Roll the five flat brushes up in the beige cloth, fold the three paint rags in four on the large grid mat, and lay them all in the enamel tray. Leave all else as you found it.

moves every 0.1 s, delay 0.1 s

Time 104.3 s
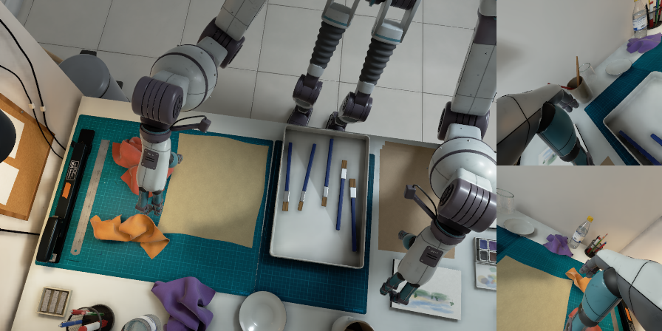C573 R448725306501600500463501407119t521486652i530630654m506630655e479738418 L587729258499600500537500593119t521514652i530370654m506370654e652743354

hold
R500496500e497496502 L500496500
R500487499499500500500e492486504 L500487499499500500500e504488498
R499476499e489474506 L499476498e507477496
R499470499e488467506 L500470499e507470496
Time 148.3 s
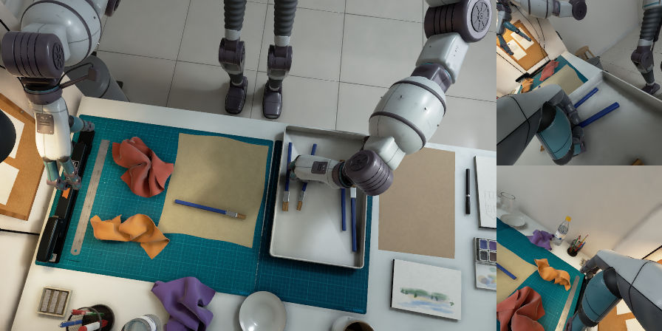C573 R401705319500600500486500401119t521486652i530630654m506630655e396709441 L540758320500600500597500474000t524457634i527429636m509446592e626689400

hold
Lt500495498i500505498m500500496
Lm500500496
Lm500500496
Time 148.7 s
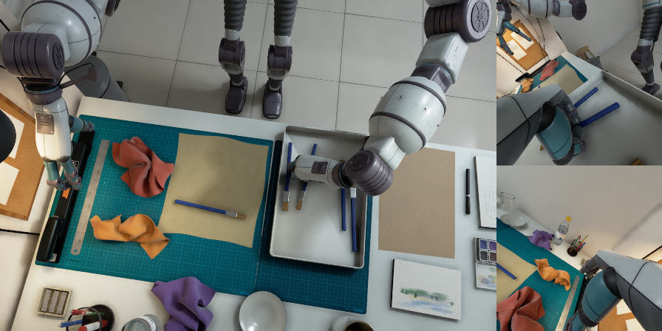C573 R401705319500600500486500401119t521486652i530630654m506630655e396709441 L540758319500600500597500474000t524456632i527429635m509447588e626689400

Li501505498m500500496
Lm500500496
hold
L500496500m500499497
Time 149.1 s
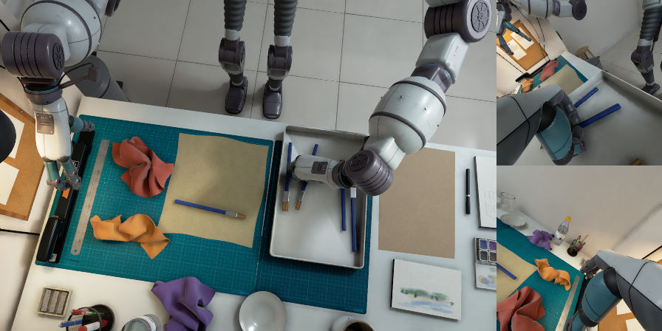C573 R401705319500600500486500401119t521486652i530630654m506630655e396709441 L540758320500600500597500474000t524456632i527429635m509446582e626689400

L500492500
L500490500
L500490500t501495499m500499498
L500490500
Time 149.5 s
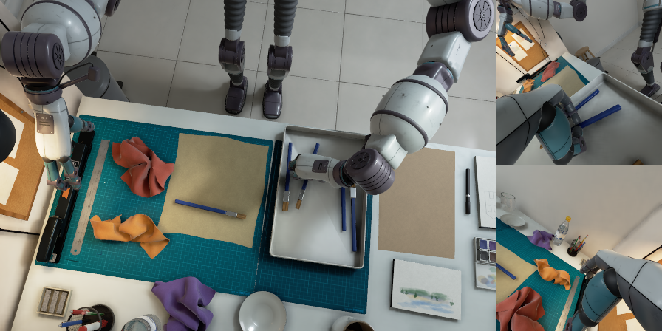C573 R401705319500600500486500401119t521486652i530630654m506630655e396709441 L540755320500600500597500474000t524456632i527429635m509445580e627688399

L500489499
L500483500
L500478500
L500483500
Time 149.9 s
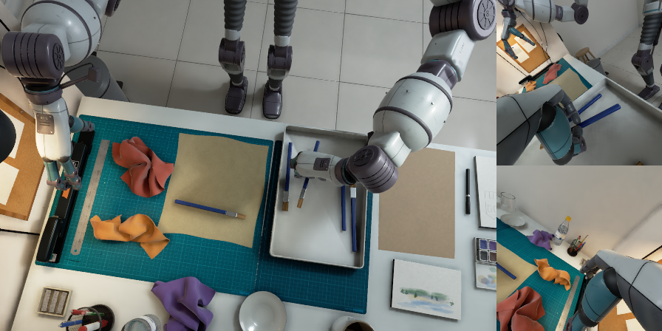C573 R401705319500600500486500401119t521486652i530630654m506630655e396709441 L540749320500600500596500474000t524455633i527429636m509445578e628687399

hold
hold
hold
L494494498500493500500
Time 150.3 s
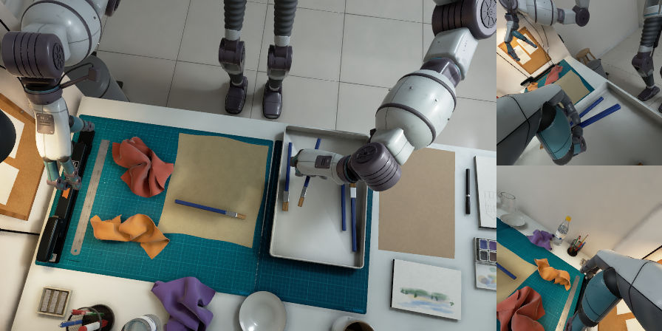C573 R401705319500600500486500401119t521486652i530630654m506630655e396709441 L540746320500600500597500474000t524455633i527429636m509445578e629686399

L487488496500486500500e505498503
L482487495500482500500
L480490495499481500500
L477492495499481500500
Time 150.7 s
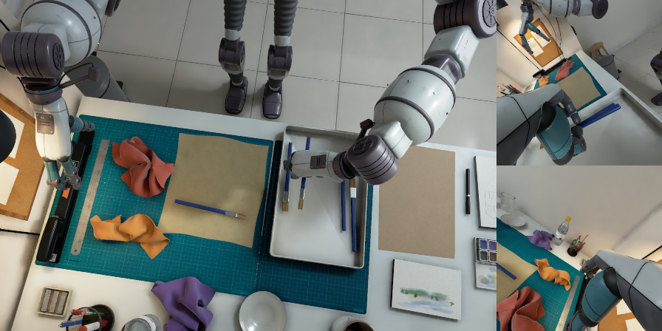C573 R401705319500600500486500401119t521486652i530630654m506630655e396709441 L536743318500600501599500490000t524455633i527429636m509445578e630685399

L476492494499482500500
L474493493499482501500
L473495493499482501500
L471496493499482500500
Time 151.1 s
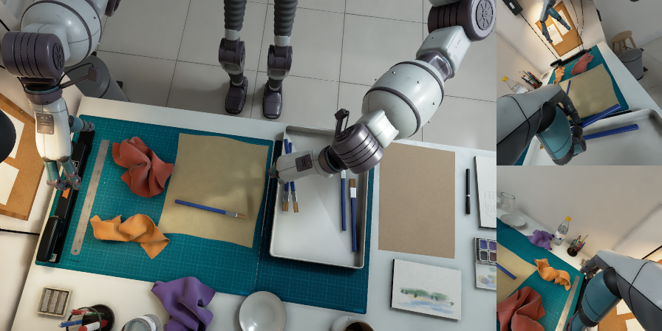C573 R401705319500600500486500401119t521486652i530630654m506630655e396709441 L526740316500600501599500516000t524455633i527429636m509445578e628688399

L470496492499482500500
L469497492499481500500
L468498492499481500500
L468499492499482500500
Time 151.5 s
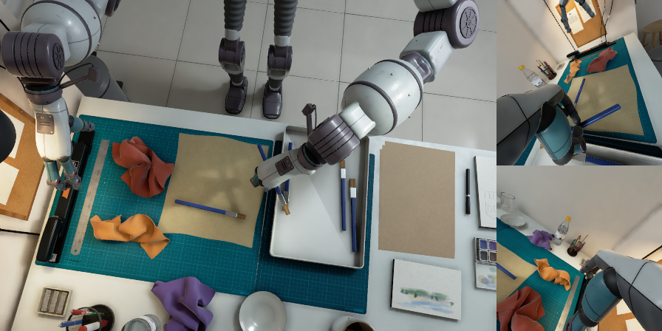C573 R401705319500600500486500401119t521486652i530630654m506630655e396709441 L512738312500600501590499545000t524455633i527429636m509445578e621692398

L468499491499482500500
L468501492499482500500
L468502492499481500500
L469504492499481500500
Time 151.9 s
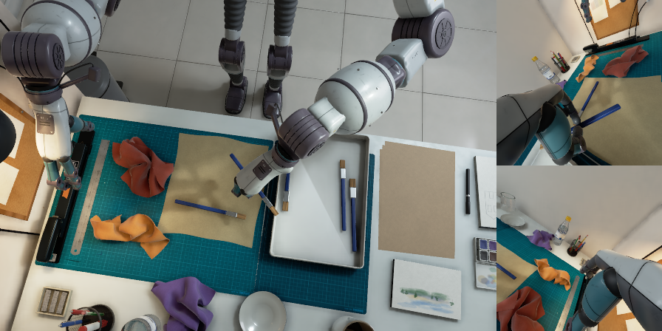C573 R401705319500600500486500401119t521486652i530630654m506630655e396709441 L501738309500600501577499563000t524455633i527429636m509445578e609699396

L469505492499482499500
L470506493499482499500
L472507493499482499500
L474509494499482499500
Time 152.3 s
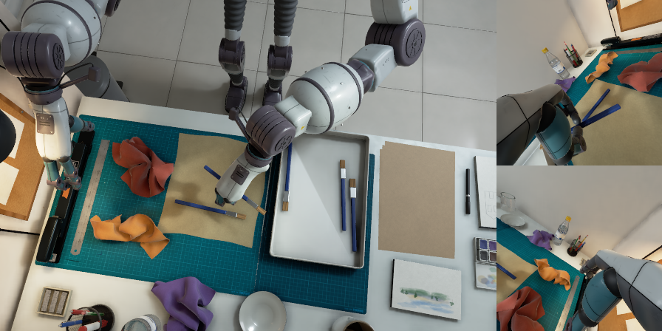C573 R401705319500600500486500401119t521486652i530630654m506630655e396709441 L488739306499600501558499581000t524455633i527429636m509445578e594705395

L475511494499481499500
L476512495499481499500
L478514495499482499500
L481517496499482499500e467507505
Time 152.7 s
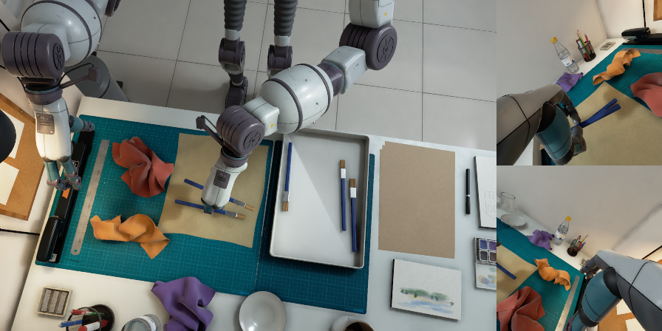C573 R401705319500600500486500401119t521486652i530630654m506630655e396709441 L477744303499600501531499595000t524455633i527429636m509445578e578710397

L485521497499483499500
L491519498499489499500
L497517499
L501514500t502496498i501506496
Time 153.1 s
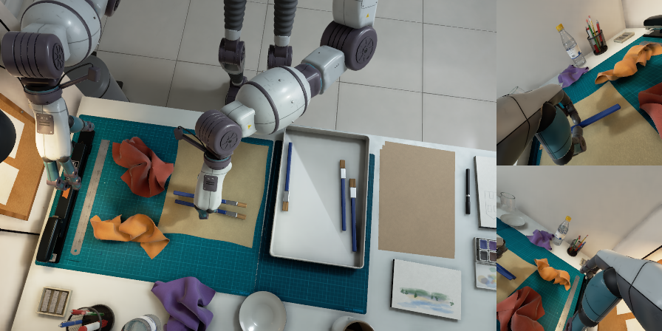C573 R401705319500600500486501401119t521486652i530630654m506630655e396709441 L471751301500600501512499599000t524455633i527429636m509445578e566713399

L501512501
L500507500
hold
hold
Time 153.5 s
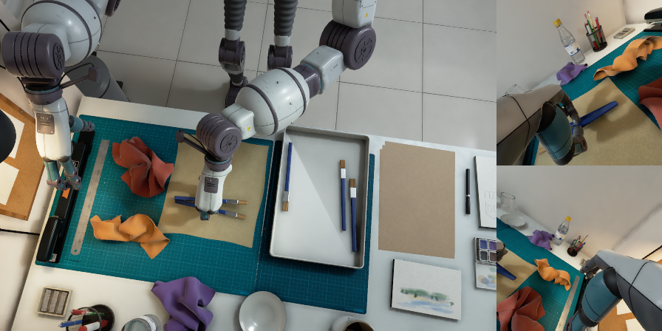C573 R401705319500600500486500401119t521486652i530630654m506630655e396709441 L472755301500600500513500599000t525456633i527430635m509445578e565713400

hold
Lt500496499i501504498
Lt500499499i500501499
Lt500501500i500499500
hold
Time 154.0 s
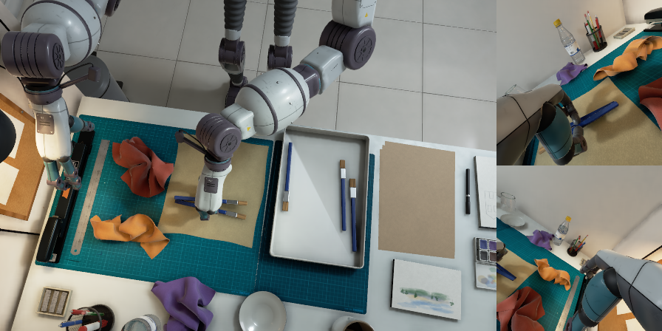C573 R401705319500600500486500401119t521486652i530630654m506630655e396709441 L471755301500600500513500599000t525456633i527430635m509445578e565713400

Lt500502500i500498500
Lt499504500i499495500m500501505
Lt499505500i499494500m500502509
Lt499503500m500501511
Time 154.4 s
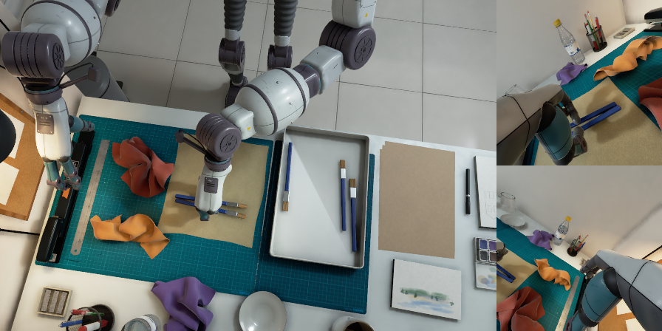C573 R401705319500600500486500401119t521486652i530630654m506630655e396709441 L471755301500600500513500599001t525457633i527428635m509445578e565713400

hold
Lm500499505
Lm500499503
hold
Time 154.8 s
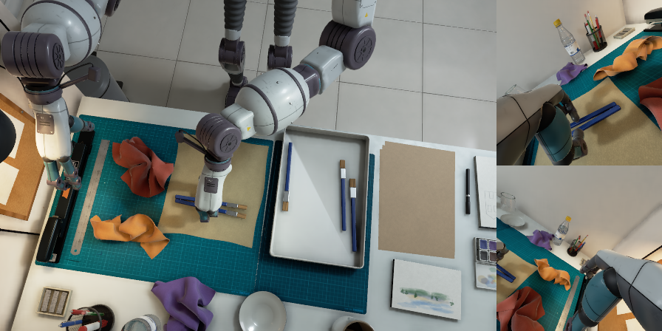C573 R401705319500600500486500401119t521486652i530630654m506630655e396709441 L471755301500600500513500599006t524461633i526423635m509446590e565713400

hold
L500496500t500502500i500498500
L500492500
L500489500t500505500i499495500
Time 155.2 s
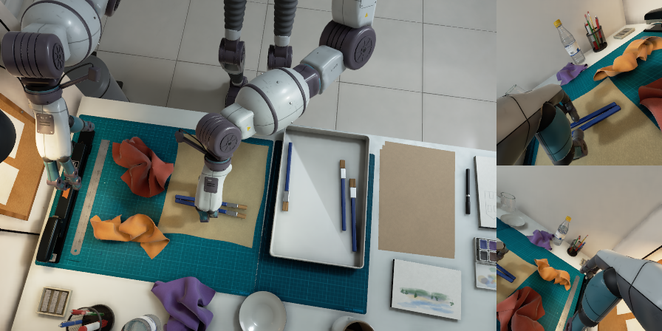C573 R401705319500600500486500401119t521486652i530630654m506630655e396709441 L471755301500600500513500599007t524461633i526422635m509445592e565713400

L501488500t500501500i499499500
L506482501499505501500t500504500i499496500
L512477501499510502500t500506501i499494500
L517478501498513503500t500509500i499491500e534494495
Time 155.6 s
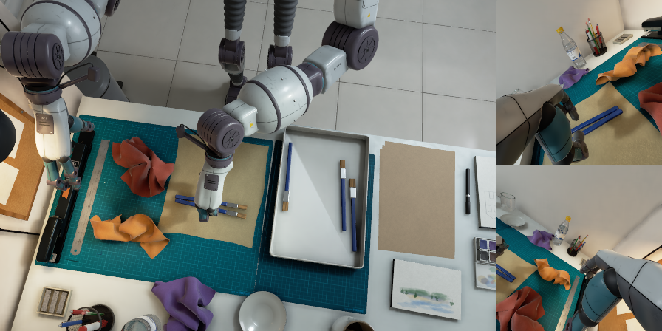C573 R401705319500600500486500401119t521486652i530630654m506630655e396709441 L473748301499600499517501599014t524466633i526418635m509445592e567713399

L518481501498514503500t500510502i498490502
L521485502499514502500t498511508i498492506
L522486501499514503500t497511514i497492512
L524489501499514503500t498510515i498492516
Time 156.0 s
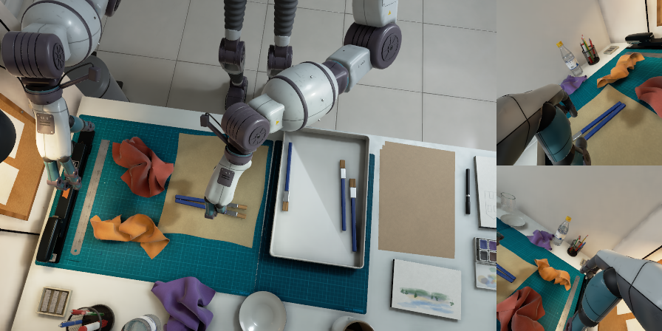C573 R401705319500600500486500401119t521486652i530630654m506630655e396709441 L481740302496600497536504593032t523478639i524406640m509445592e581710398

L525491502499514503500t500509511i499489512
L526491502499514503500t502511506
L528493502499514503500t501510503i500488502
L529495501499514503500t501512501i500488501
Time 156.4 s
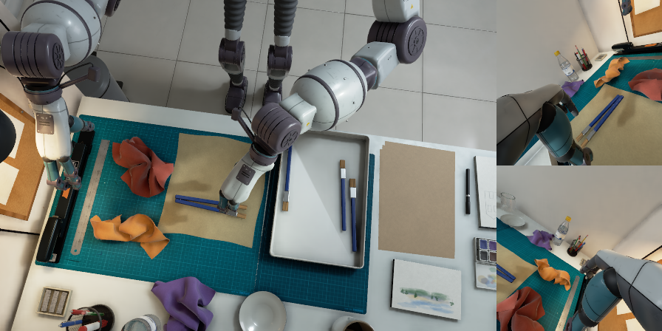C573 R401705319500600500486500401119t521486652i530630654m506630655e396709441 L491736303492600495553508584052t523492653i522393654m509445592e596706398

L530496502499514503500t500512500i499487500
L530497502500514503500t499511500i500489500
L531498502500514503500t498511499i500491499
L531498501499514503500t499509498i500492498
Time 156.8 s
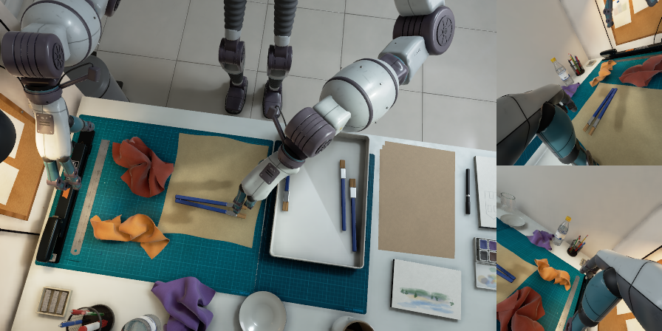C573 R401705319500600500486500401119t521486652i530630654m506630655e396709441 L501734303488599495567512574073t522505654i521378654m509445592e611700399

L532499501499514503500
L532500502499514503500
L532501502499514503500t500501500
L531502502499514503500
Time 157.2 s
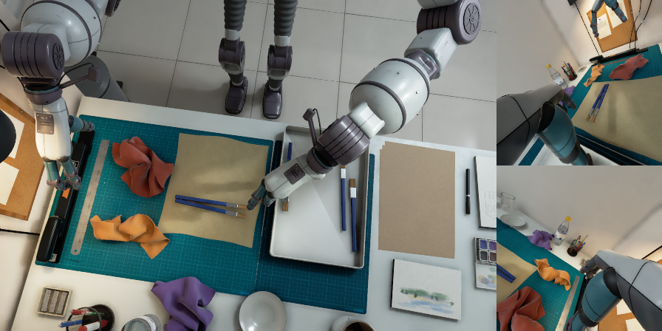C573 R401705319500600500486500401119t521486652i530630654m506630655e396709441 L515734304483599495581516556086t521514652i521370652m509445592e623693401

L531503501499514503500
L531503501500514503500
L531503501500514503500
L529503501499514503500
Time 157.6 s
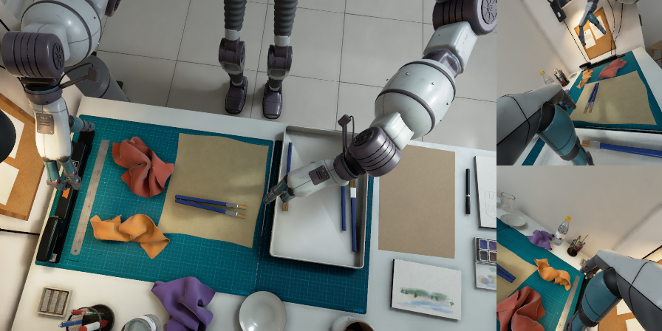C573 R401705319500600500486500401119t521486652i530630654m506630655e396709441 L527735305479598497590521539086t521514652i521370652m509445592e631688403

L528504502499514502500
L527504501499513502500
L525504501499514502500
L524504501499514503500
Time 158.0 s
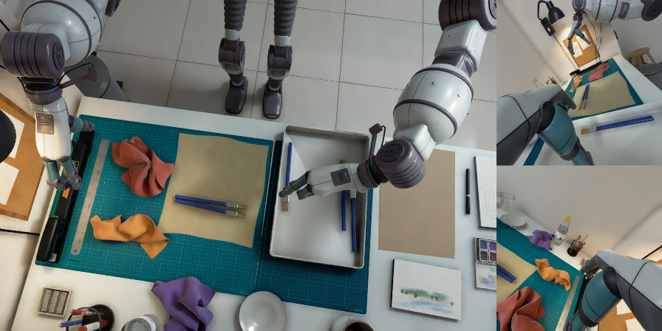C573 R401705319500600500486500401119t521486652i530630654m506630655e396709441 L539736306475597499595525520086t521514652i521370652m509445592e634686404

L522503501499514503500
L520504501499514502500
L518504500499514501500
L517506500499514501500
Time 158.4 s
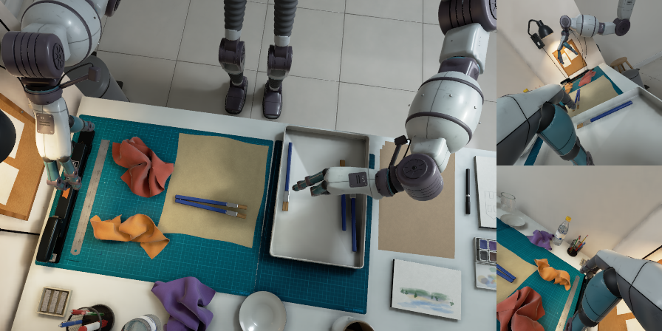C573 R401705319500600500486500401119t521486652i530630654m506630655e396709441 L547737306471596501596529500086t521514652i521370652m509445592e634686403

L515506500499513502500
L509504501500508501500
L503502500
hold
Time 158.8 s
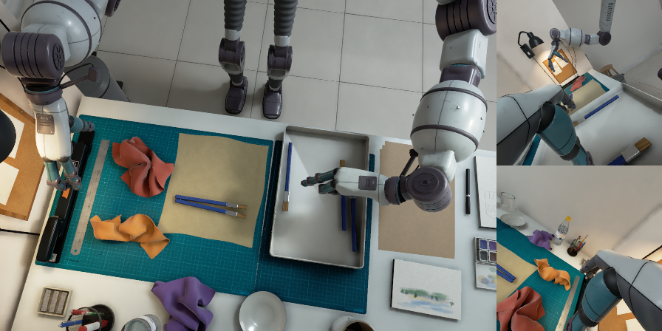C573 R401705319500600500486500401119t521486652i530630654m506630655e396709441 L552739306469595504594531486086t521514652i521370652m509445592e631685400

hold
hold
hold
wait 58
L500506500
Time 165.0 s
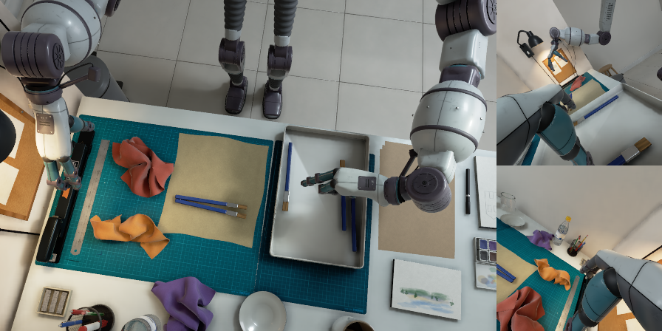C573 R401705319500600500486500401119t521486652i530630654m506630655e396709441 L552739306470595505594531486086t521514652i521370652m509445592e631685400

L500512500e498501499
L499516500
L500514499
L499512500
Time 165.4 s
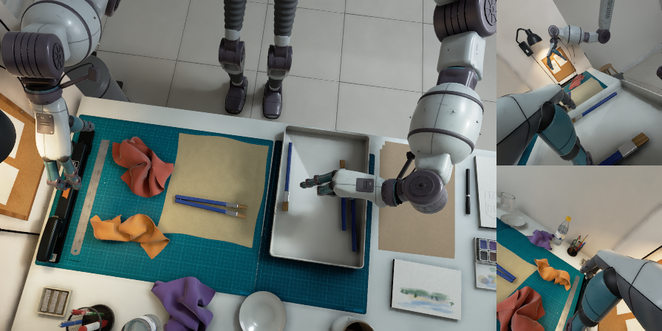C573 R401705319500600500486500401119t521486652i530630654m506630655e396709441 L552743306470595505594531486086t521514652i521370652m509445592e630686399

L500508500
L500505500
L500505500
L496504501
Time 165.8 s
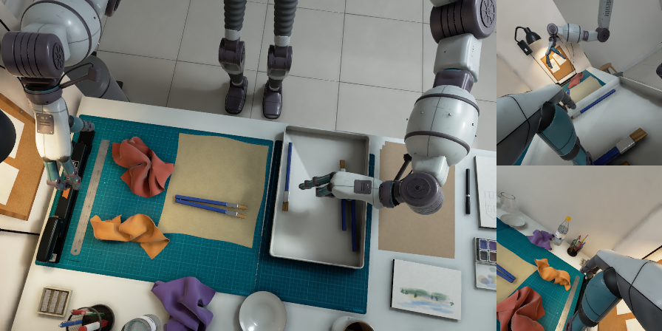C573 R401705319500600500486500401119t521486652i530630654m506630655e396709441 L552747306470595505594531486086t521514652i521370652m509445592e628687399

L492504503
L490504503
L489502502
L489501502t501498501
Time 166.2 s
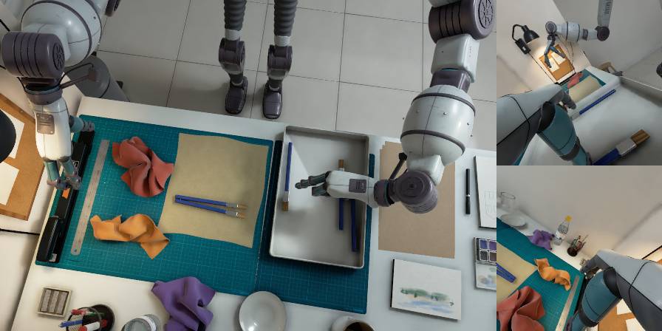C573 R401705319500600500486500401119t521486652i530630654m506630655e396709441 L549748307471595504594530486087t521515651i521370652m509445592e628688399

L489501503
L489501503
L489501503
Lt501498500
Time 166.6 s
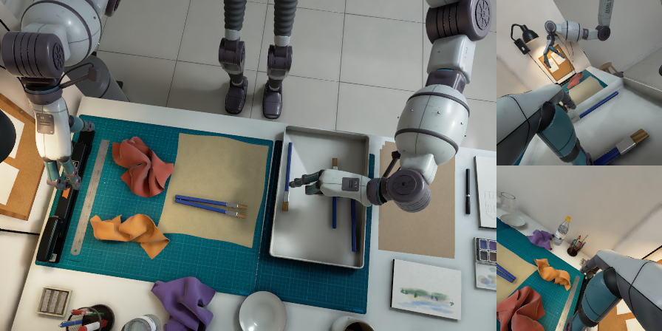C573 R401705319500600500486500401119t521486652i530630654m506630655e396709441 L545748308470595504594530486086t521514652i521370652m509445592e627689399

hold
Lt500501500
L500500500
hold
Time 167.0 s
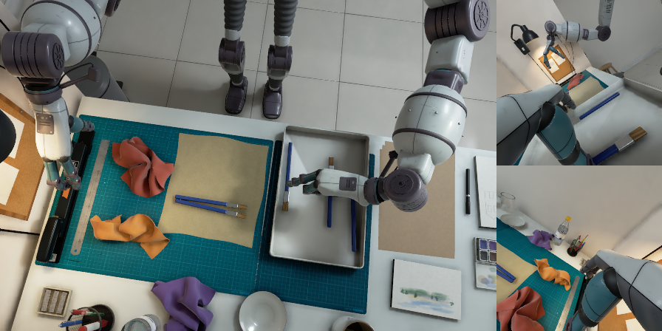C573 R401705319500600500486500401119t521486652i530630654m506630655e396709441 L544748308470595505594531486085t522513652i521370652m509445592e626689399

hold
L501493500
L501486500
L502481499
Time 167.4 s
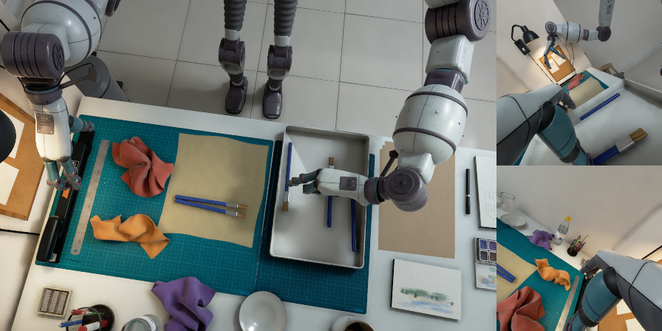C573 R401705319500600500486500401119t521486652i530630654m506630655e396709441 L544746308470595505594531486085t521514652i521370652m509445592e626689400

L502483500t500494501i500509502
L505489499500500498500t500491501i500510502e507491498
L507496498499499495500t500490501i500510502
L509499497499499494500t500491500i500508500
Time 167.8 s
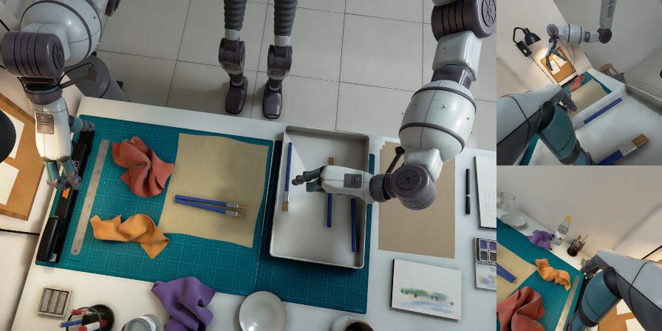C573 R401705319500600500486500401119t521486652i530630654m506630655e396709441 L545740308472596504595529486074t522507653i521379654m509445592e629687399

L509500498499499494500t500491500i500509500
L509500498500499494500t500490500i500510500
L509499497500499493500t500489500i500510500
L510499497499499494500t500490498i500511494
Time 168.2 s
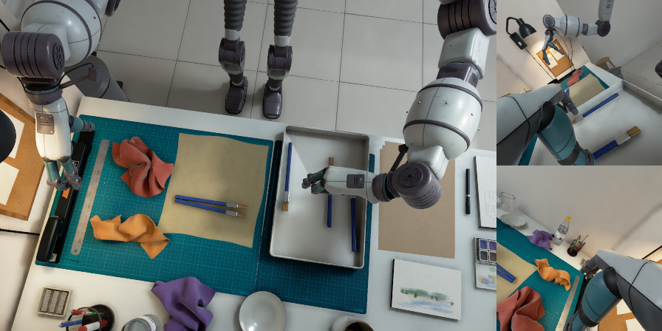C573 R401705319500600500486500401119t521486652i530630654m506630655e396709441 L550740307480598503597520488057t522495653i521391655m509445592e631683399

L510499497499499494500t501489491i502511488
L509500498499499494500t502489484i503509484
L508500498499500494500t502491483i503508487
L506502499499500495500t501493488i502509492
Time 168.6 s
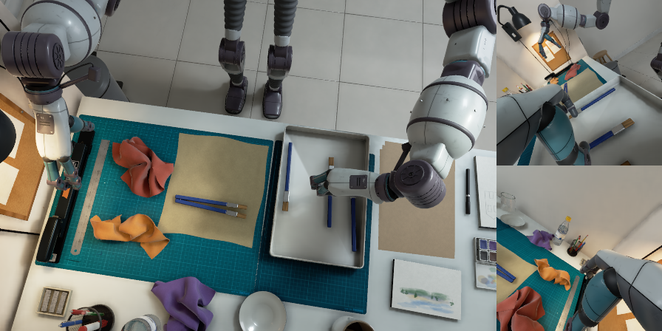C573 R401705319500600500486500401119t521486652i530630654m506630655e396709441 L553740306488599502599512489036t523481645i523405643m509445592e633681398

L503503500500499497500t500492495i501510497
L501505500500499498500t500491498i501510499
L500505500500499498500t500491500i500505500
L500505500500499498500i500505500
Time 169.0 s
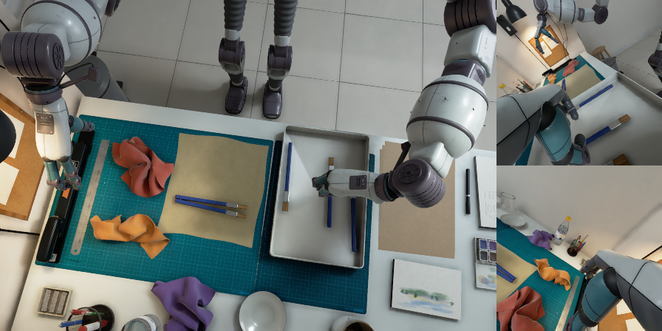C573 R401705319500600500486500401119t521486652i530630654m506630655e396709441 L555741305493600501599507489020t524471633i525416635m509445592e634680397

L500505500500499498500t500495500i500503500
L501505500499499498500t500504500i500502500
L501505500499499498500t501501499i501504499m500500498
L501505500500499498500t500501500i500501500m500500501
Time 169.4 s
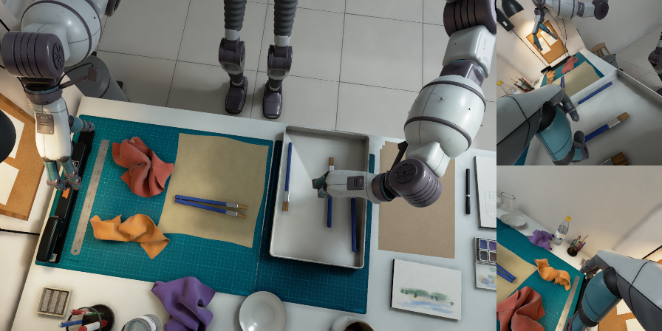C573 R401705319500600500486500401119t521486652i530630654m506630655e396709441 L556744305496600500600504491013t524467633i526421635m509445592e633680397

L500505500500500498500t500496500
L500505499500500498500t500498500
L501504499500499498500i500501499m500500499
L501503500i500499500m499500500
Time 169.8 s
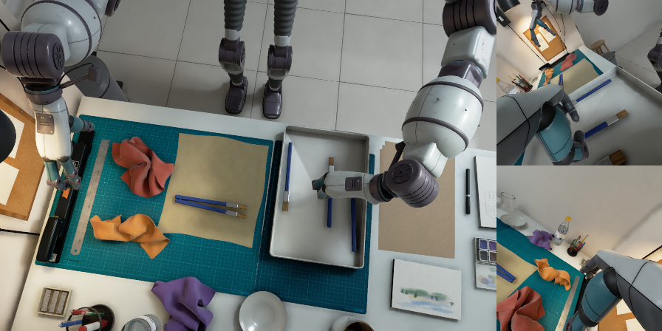C573 R401705319500600500486500401119t521486652i530630654m506630655e396709441 L556746305499600500600501492010t524464633i526422635m509445593e633681397

Li500500501
Lt500497499i500502499m500500499
Lt500495498i500504498m500501496
L499501500t500498500i500499500m500500501
